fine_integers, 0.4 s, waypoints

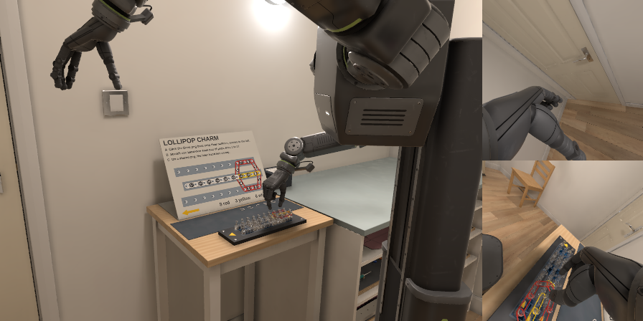R 202 -357 71, -1 1 -100, 77 64 0, 18, tips 13 18 105, 13 61 106, 6 36 63, -8 34 55, -18 33 50. L 568 70 461, 0 0 -100, -100 0 0, 81, tips 13 10 103, 18 -89 104, 3 -89 105, -11 -90 102, -24 -88 86. Base. Camera 238 682 466, 7 -97 -23, -100 -8 1
20210,-35707,7067,-13361,-28318,-27,1771,1301,1819,10487,1297,6093,10582,558,3608,6255,-821,3420,5497,-1791,3315,4959,56832,7048,46070,22216,-22212,-42,8060,1263,1031,10331,1774,-8900,10427,334,-8950,10525,-1054,-9011,10210,-2364,-8787,8574,0,0,0

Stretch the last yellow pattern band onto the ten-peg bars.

20895,-36149,6760,-19968,-24178,-29,1781,1317,1820,10492,1291,6075,10582,557,3609,6214,-824,3417,5447,-1748,3321,4934,56842,7071,46063,22216,-22213,-55,8060,1263,1031,10331,1774,-8900,10427,334,-8950,10525,-1054,-9011,10209,-2364,-8787,8574,0,8,0
